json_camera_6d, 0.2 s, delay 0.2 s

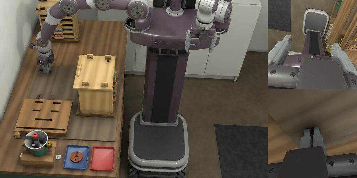R -481 -105 2057, -8 67 74, -33 68 -66, 9. L 285 -180 1628, -3 69 72, -100 -5 0, 94. Base. Camera 1457, 3 -69 -72
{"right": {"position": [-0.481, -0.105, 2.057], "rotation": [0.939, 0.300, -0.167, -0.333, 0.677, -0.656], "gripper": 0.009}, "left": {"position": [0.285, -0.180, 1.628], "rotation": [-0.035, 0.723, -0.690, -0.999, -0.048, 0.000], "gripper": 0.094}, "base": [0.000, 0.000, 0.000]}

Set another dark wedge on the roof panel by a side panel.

{"right": {"position": [-0.461, -0.137, 2.008], "rotation": [0.883, 0.391, -0.261, -0.462, 0.627, -0.627], "gripper": 0.000}, "left": {"position": [0.285, -0.180, 1.628], "rotation": [-0.035, 0.723, -0.690, -0.999, -0.048, 0.000], "gripper": 0.094}, "base": [0.000, 0.000, 0.000]}
